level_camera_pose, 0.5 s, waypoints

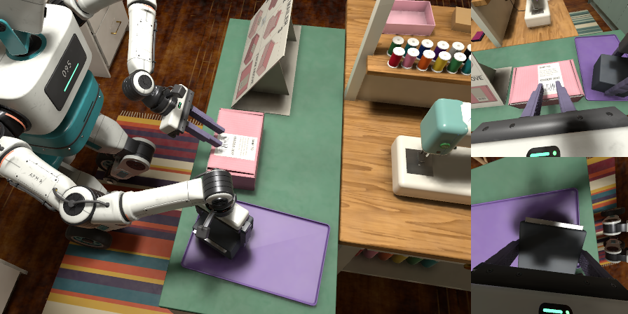R -54 985 340, 0 100 0, -83 0 55, 120. L -70 890 572, 69 71 -11, -15 0 -99, 33. Base. Camera 1016, -2 87 49, 100 2 0
R486746335500600500417500555120 L482723393569571489485500401033 B500500500

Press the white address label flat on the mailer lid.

R488745335500600500402500521110 L483729393570571489485500401033 B501500500
